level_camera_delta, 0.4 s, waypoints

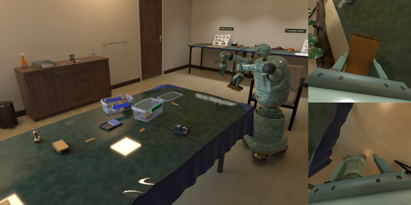R 752 617 2332, 0 100 0, -1 0 100, 80. L 719 601 1821, -39 72 -58, -14 57 81, 64. Base. Camera 800, -1 38 93, 100 1 0

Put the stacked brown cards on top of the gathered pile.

R500500500 L500500500500500500493 B507471517
